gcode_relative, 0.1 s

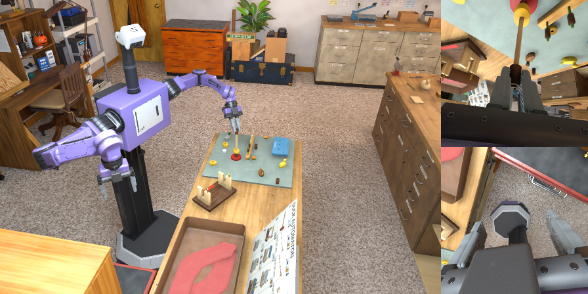R 418 -482 333, 0 0 -100, -57 -82 0, 94. L 464 308 201, 46 -37 -80, 63 78 0, 17. Base. Camera 1206 -1054 1130, -44 70 -56, 85 52 -1

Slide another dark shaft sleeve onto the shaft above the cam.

T2 G91 G1 X0.2 Y0.3 Z-13.8 A0.0 B0.0 C0.0 S0.0
